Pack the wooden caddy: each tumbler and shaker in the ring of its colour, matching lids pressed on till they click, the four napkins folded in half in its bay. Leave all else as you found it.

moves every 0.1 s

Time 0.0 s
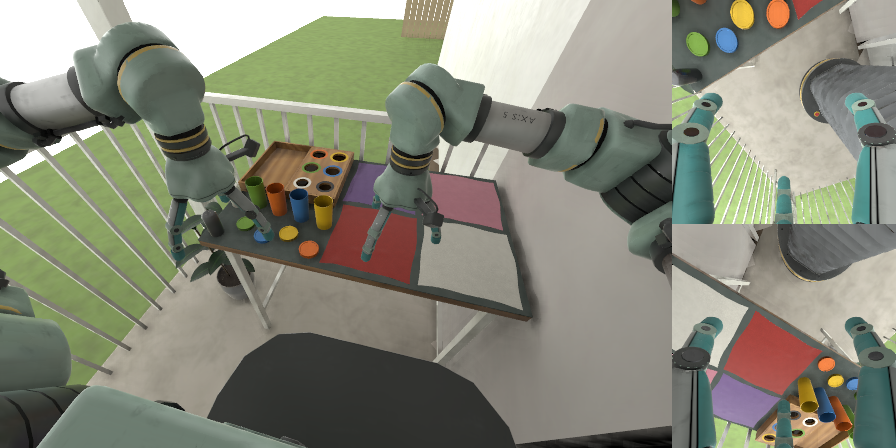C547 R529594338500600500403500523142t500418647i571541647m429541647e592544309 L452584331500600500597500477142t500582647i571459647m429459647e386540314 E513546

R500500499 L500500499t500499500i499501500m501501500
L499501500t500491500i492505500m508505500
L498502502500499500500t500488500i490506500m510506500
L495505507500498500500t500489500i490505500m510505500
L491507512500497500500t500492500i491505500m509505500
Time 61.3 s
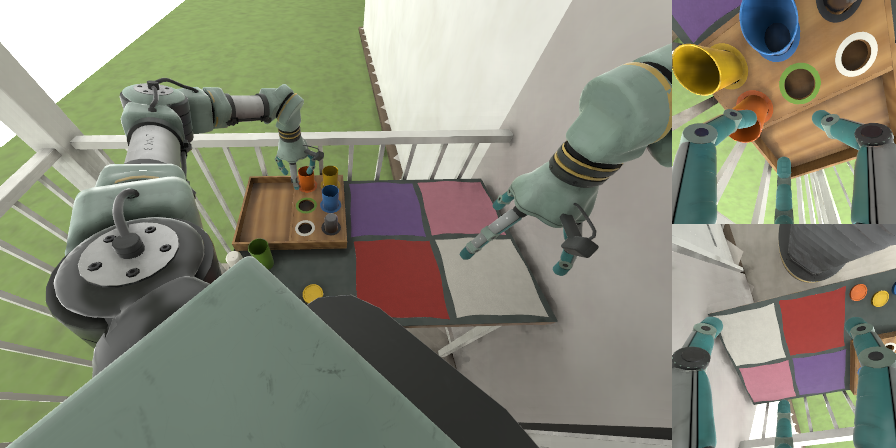C554 R572591308500600500425500566142t500418647i571541647m429541647e615540253 L466641400499600504505504400072t500544646i538478646m462478646e420560349 E541553

L481501447499501500500
L481501447498501500500
L480501446
L480501446498501500500
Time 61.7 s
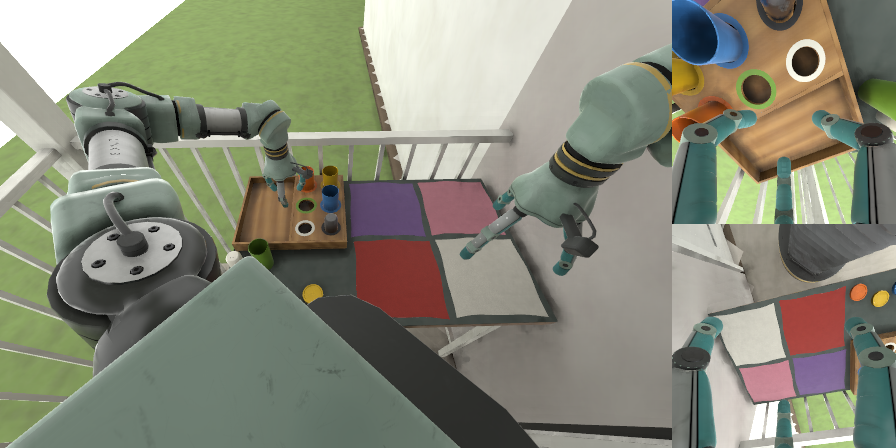C554 R572591308500600500425500566142t500418647i571541647m429541647e615540253 L460642384499600503504503400072t500544646i538479646m462478646e407558341 E541553

L480501446
L481501446
L481501446499501500500
L481501447498501500500
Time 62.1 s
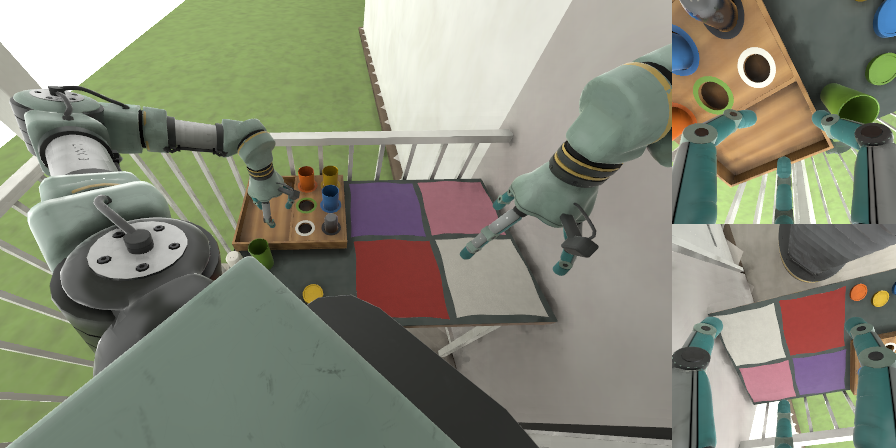C554 R572591308500600500425500566142t500418647i571541647m429541647e615540253 L454642366499600502504502400072t500544646i538479646m462478646e396555332 E541553

L481501448
L482501450499501500500
L485505457499501499500
L488509466
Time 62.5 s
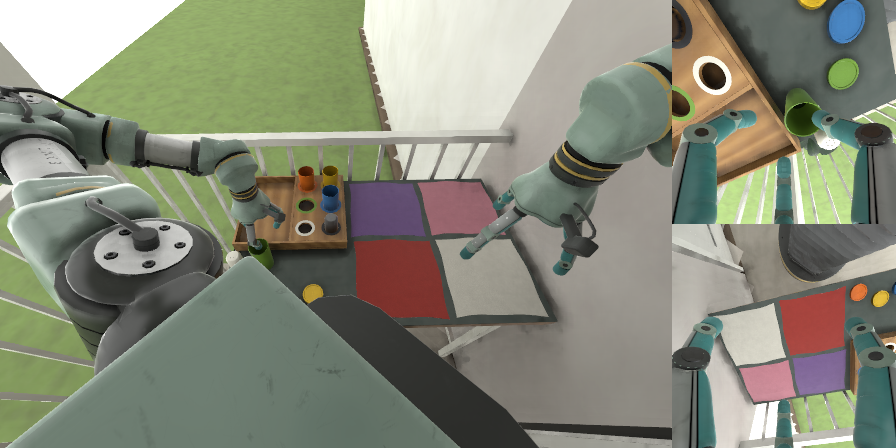C554 R572591308500600500425500566142t500418647i571541647m429541647e615540253 L447643346500600501502501400072t500544646i538479646m462478646e389551324 E541553

L493511479499501500500
L496510489
L499507496
hold
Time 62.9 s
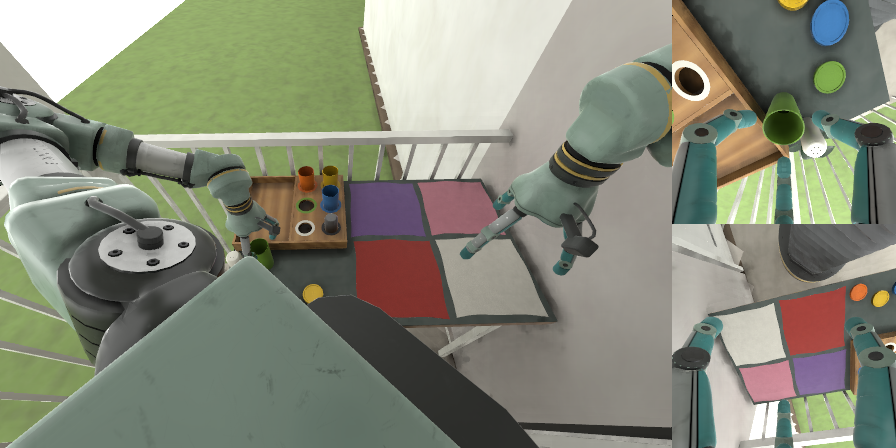C554 R572591308500600500425500566142t500418647i571541647m429541647e615540253 L445646341500600500501500400072t500544646i538479646m462478646e388550323 E541553

hold
hold
L500502499
L500504499
L500509499
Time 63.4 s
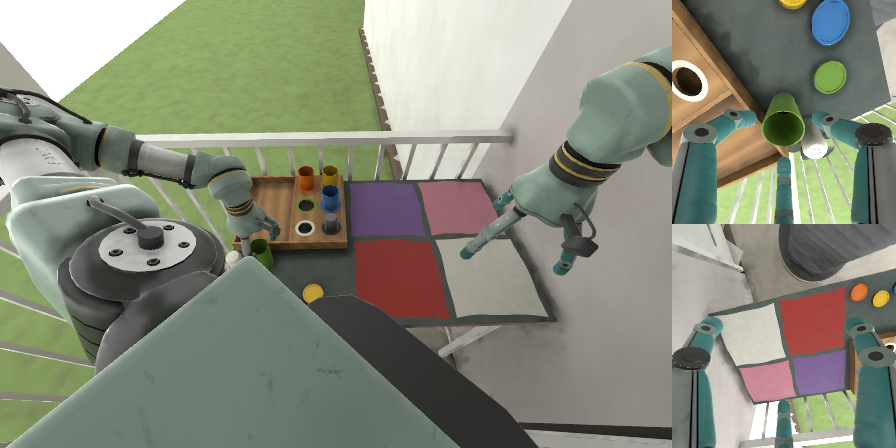C554 R572591308500600500425500566142t500418647i571541647m429541647e615540253 L445647341500600500501500400072t500544646i538479646m462478646e389551323 E541553

L500513499
L499516499
L500516499
L499513499
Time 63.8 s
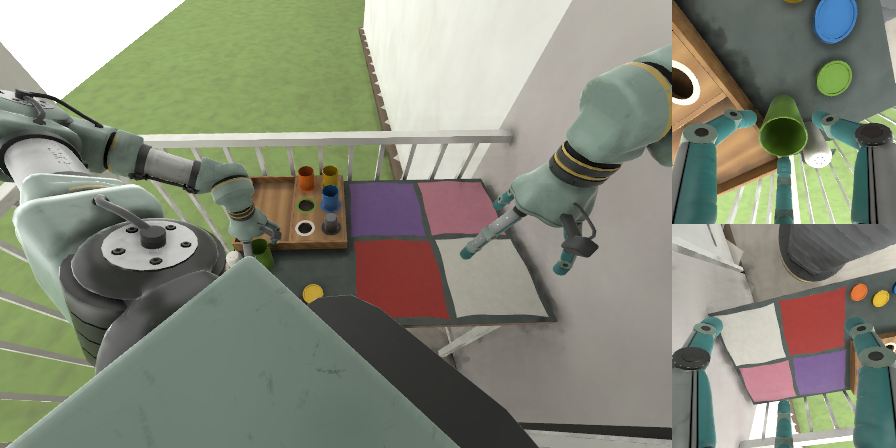C554 R572591308500600500425500566142t500418647i571541647m429541647e615540253 L445651341500600500501500400072t500544646i538479646m462478646e390552325 E541553

L500508499
L500504499
hold
hold
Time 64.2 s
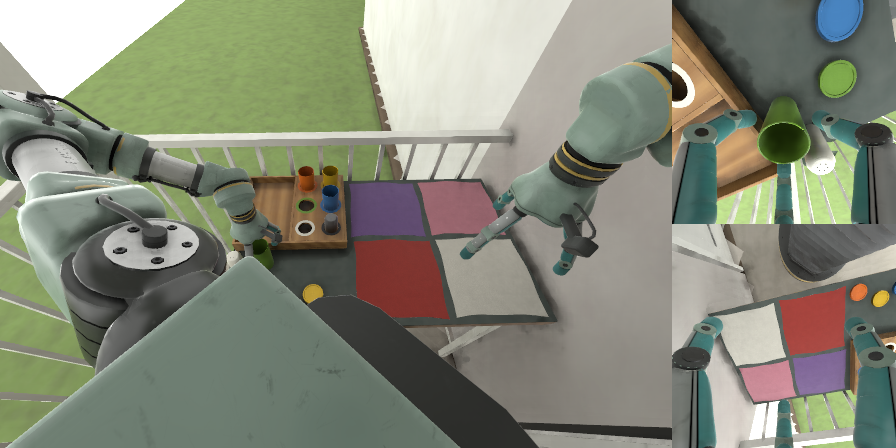C554 R572591308500600500425500566142t500418647i571541647m429541647e615540253 L445654341500600500501500400072t500544646i538479646m462478646e391553326 E541553

hold
Lt500496500i496502500m504502500
hold
Lt500496500i496502500m504502500
Lt500496500i496502500m504502500
Lt500496500i496502500m504503500
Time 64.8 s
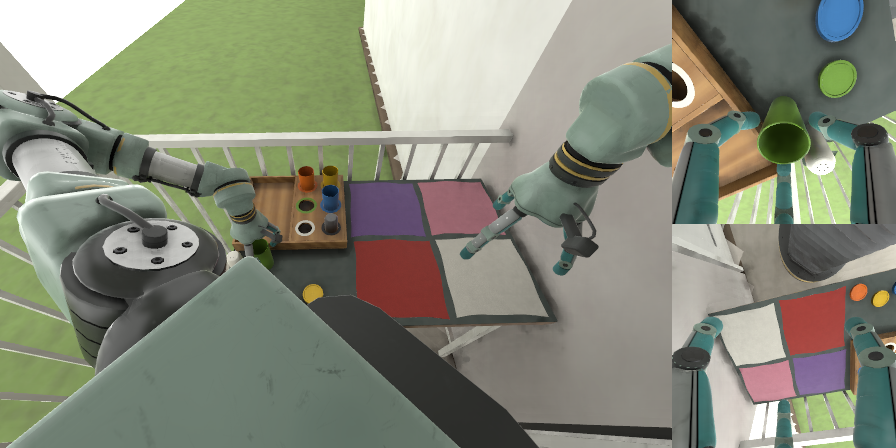C554 R572591308500600500425500566142t500418647i571541647m429541647e615540253 L445654341500600500501500400063t500540646i534481646m466480647e391553326 E541553

Lt500496500i496502500m504503500
Lt500496500i496502500m504503500
Lt500496500i496502500m504502500
Lt500496500i496502500m504502500
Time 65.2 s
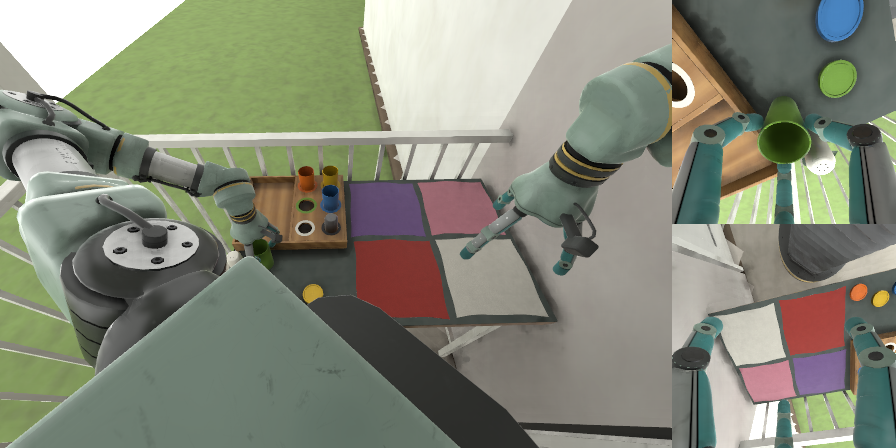C554 R572591308500600500425500566142t500418647i571541647m429541647e615540253 L445654341500600500501500400054t500535646i530483646m470483647e391553326 E541553

Lt500501500i499500500m501500500
Lt500496499i493504498m507504498
Lt500491497i487508495m514508495
Lt500487496i483510493m518510493
hold
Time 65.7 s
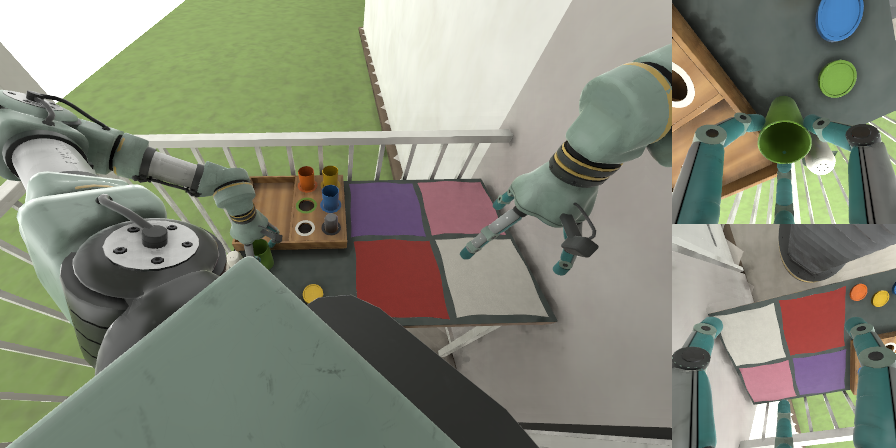C554 R572591308500600500425500566142t500418647i571541647m429541647e615540253 L445654341500600500501500400050t500534646i528484646m472484646e391553326 E541553

Li484508494m516509494
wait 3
L500497498
L500493498
Re500499500 L500485499e493497491
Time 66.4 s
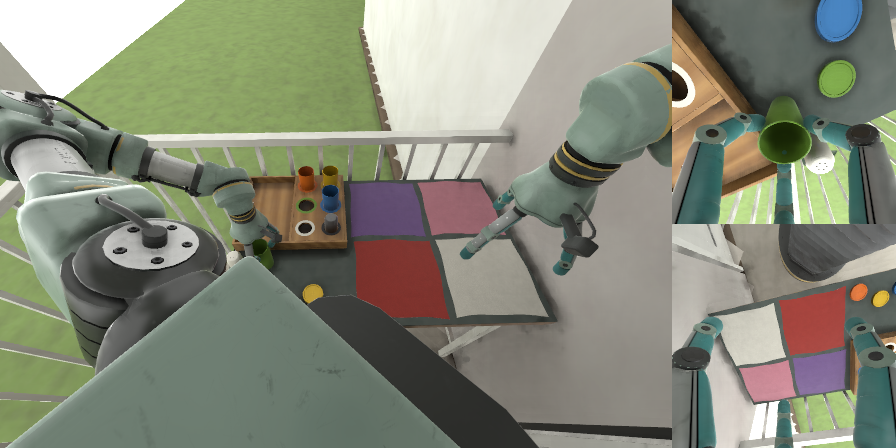C554 R572591308500600500425500566142t500418647i571541647m429541647e615540253 L445654341500600500501500400049t500533646i528484646m472484646e391553326 E541553

L500477499
L500467499500500499500
L501461501
L506462510500498500500
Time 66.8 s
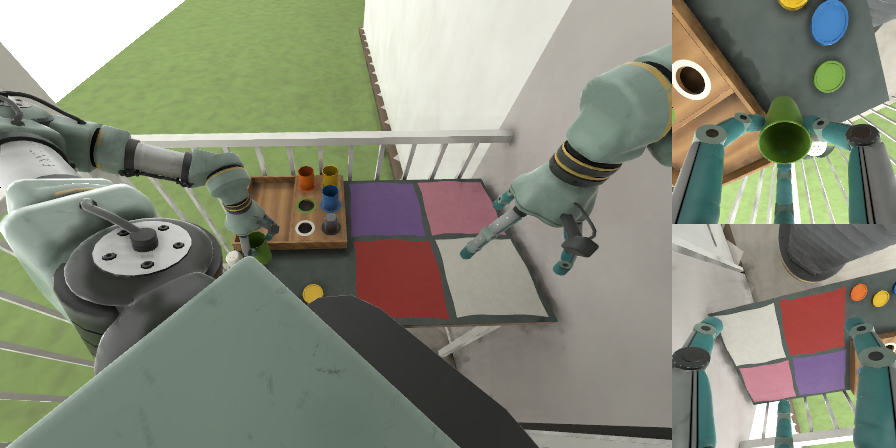C554 R572591308500600500425500566142t500418647i571541647m429541647e615540253 L445644341500600500501500400049t500533646i528484646m472484646e387550321 E541553

L513469520500497500500
L519481530500496500500
L522491537500495500500
L523498540500495501500
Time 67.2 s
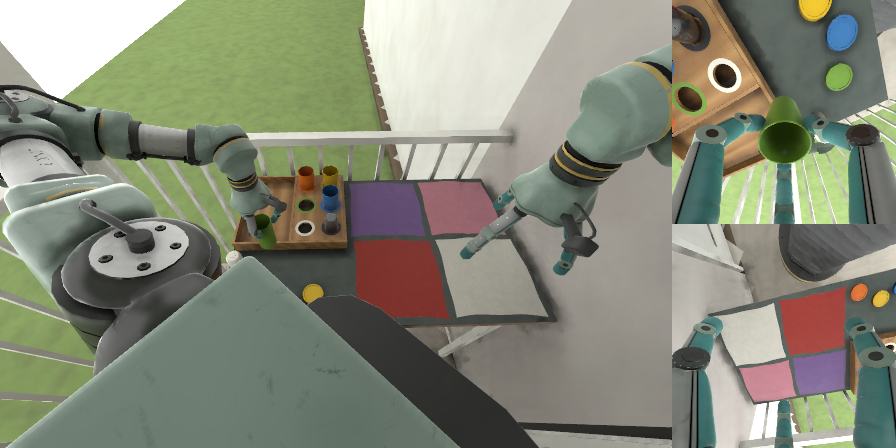C554 R573591308500600500425500566142t500418647i571541647m429541647e615540253 L450635351500600500506500400049t500533646i528484646m472484646e390551325 E541553

L523500541500495501500
L524500541500495500500
L524500541500494500500
L524500541500494500500m515510494
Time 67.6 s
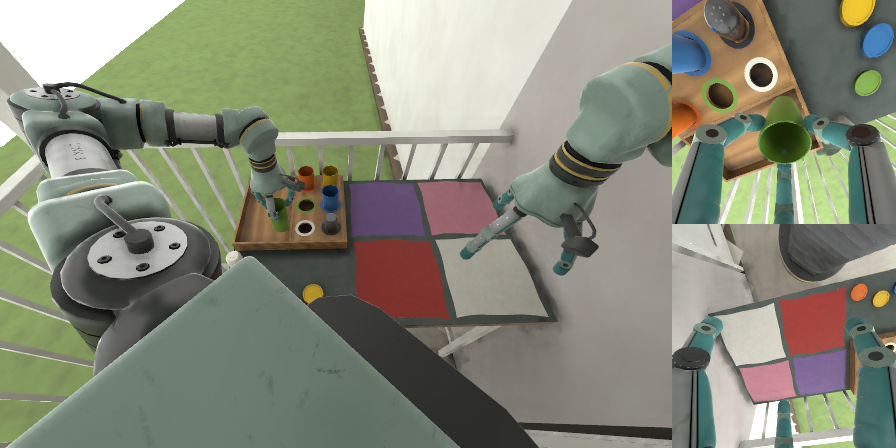C554 R572591308500600500425500566142t500418647i571541647m429541647e615540253 L458636366500600499512499401049t500533646i528484646m472484646e399555334 E541553

L524501540500494500500
L524501540500495500500e533507525
L524501540500495500500
L523501540500495501500
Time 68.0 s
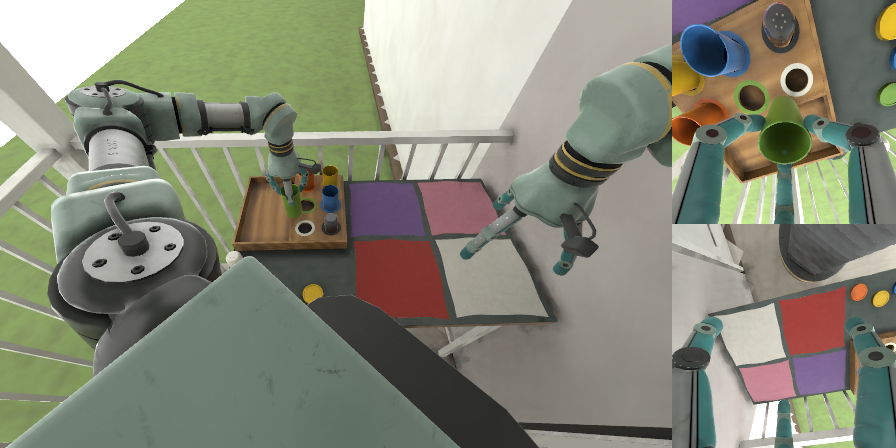C554 R572591308500600500425500566142t500418647i571541647m429541647e615540253 L466636380500600498519498402049t500534646i528484646m472485646e410558343 E541553

L521503537500494501500
L517510528
L511515519
L505516509
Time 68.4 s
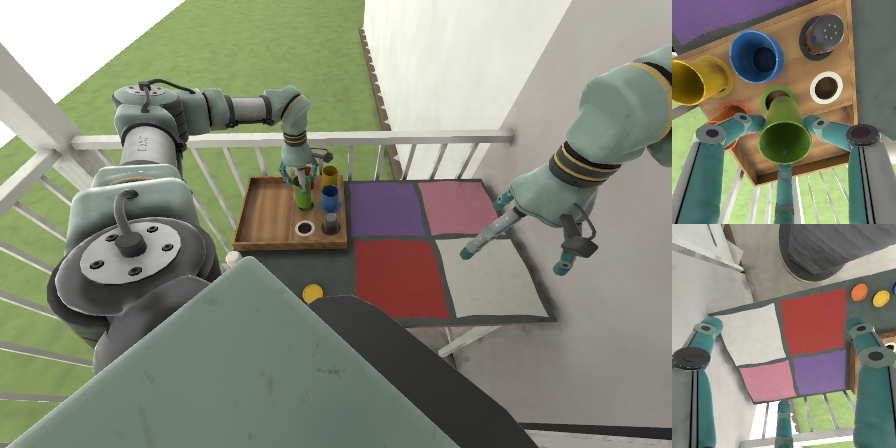C554 R572591308500600500425500566142t500418647i571541647m429541647e615540252 L472639391499600497524497403049t500534646i528484646m472485646e421561349 E541553

L502512503
hold
hold
hold
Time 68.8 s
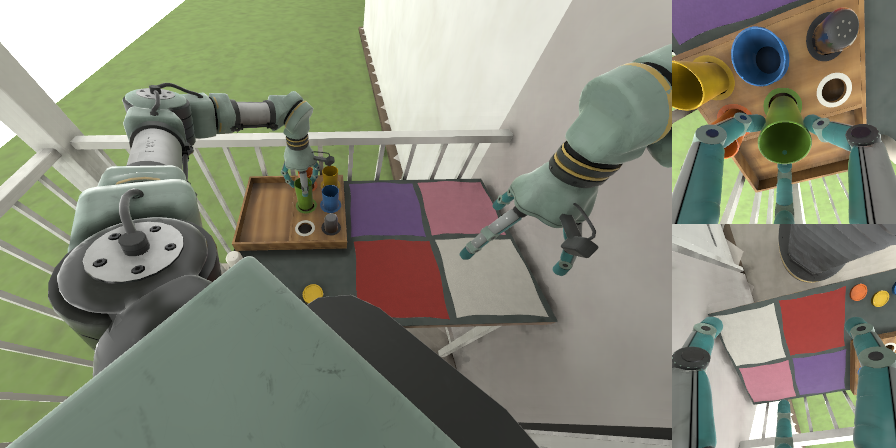C554 R572591308500600500425500566142t500418647i571541647m429541647e615540252 L473642392499600498524498403049t500534646i528484646m472485646e422563350 E541553

L500500499
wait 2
L500500499
L501502499
L501503499
L501505499
